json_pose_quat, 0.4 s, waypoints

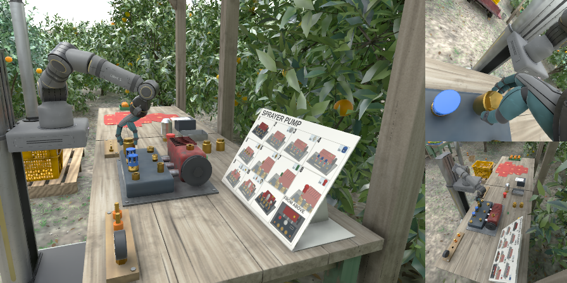R 335 -297 118, 8 -7 -99, -79 61 -11, 44, tips 13 11 105, 20 67 105, 5 67 105. Base. Camera 265 -1363 412, 35 90 -27, 94 -35 3
{"arm": {"position": [0.335, -0.297, 0.118], "rotation": [0.023, -0.441, 0.896, -0.048], "gripper": 0.044, "thumb": [0.013, 0.011, 0.105], "index": [0.020, 0.067, 0.105], "middle": [0.005, 0.067, 0.105]}, "base": [0.000, 0.000, 0.000]}

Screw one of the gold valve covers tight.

{"arm": {"position": [0.336, -0.297, 0.119], "gripper": 0.023, "thumb": [0.014, 0.036, 0.099], "index": [0.019, 0.054, 0.103], "middle": [0.005, 0.053, 0.102]}}
